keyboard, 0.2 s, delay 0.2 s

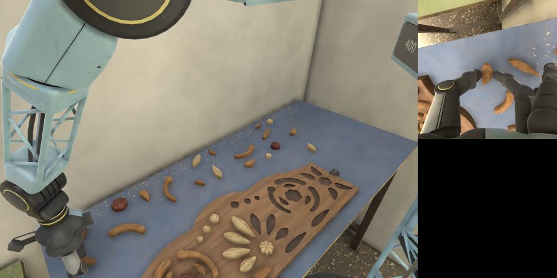R -358 617 362, -1 100 2, -43 -2 90, 21, tips 0 -24 176, 30 118 163, 0 21 178, -30 118 162. Base. Camera 661, -2 56 83, 100 4 0

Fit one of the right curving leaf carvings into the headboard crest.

> d48 r2 w22 q4 x15 index 0 -1 1 ring 0 -2 1
